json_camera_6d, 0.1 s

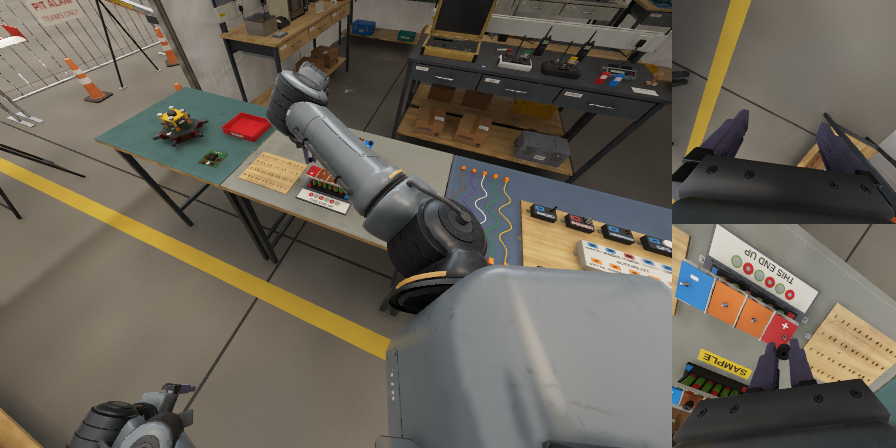R -100 -254 873, 0 57 82, -96 24 -17, 19. L -375 455 531, 0 57 82, -8 82 -57, 94. Base. Head -85 55. Camera 716, 0 -57 -82
{"right": {"position": [-0.100, -0.254, 0.873], "rotation": [0.291, 0.784, -0.548, -0.957, 0.239, -0.166], "gripper": 0.019}, "left": {"position": [-0.375, 0.455, 0.531], "rotation": [0.997, 0.067, -0.046, -0.081, 0.819, -0.568], "gripper": 0.094}, "base": [0.000, 0.000, 0.000], "head": [-1.490, 0.964]}

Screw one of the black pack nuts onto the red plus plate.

{"right": {"position": [-0.100, -0.250, 0.879], "rotation": [0.299, 0.783, -0.546, -0.954, 0.244, -0.173], "gripper": 0.000}, "left": {"position": [-0.375, 0.455, 0.530], "rotation": [0.997, 0.067, -0.046, -0.081, 0.819, -0.568], "gripper": 0.094}, "base": [0.000, 0.000, 0.000], "head": [-1.488, 0.964]}
